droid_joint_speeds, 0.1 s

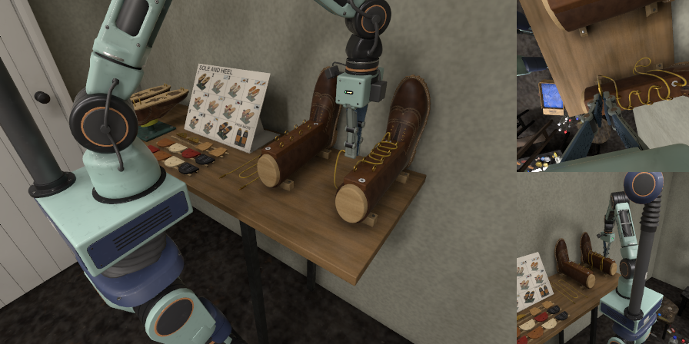R joints 23 30 -17 97 12 54 -135, 442 -301 189, 1 0 -100, 100 0 1, 6. Torso joints 438. Base. Camera -147 -558 534, 60 59 -54, 66 -75 -8

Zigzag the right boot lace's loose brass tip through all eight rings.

[0.16, 0.15, 0.01, -0.21, 0.00, 0.05, -0.14, 1.00, 0.000, 0.000, 0.000, 0.00]
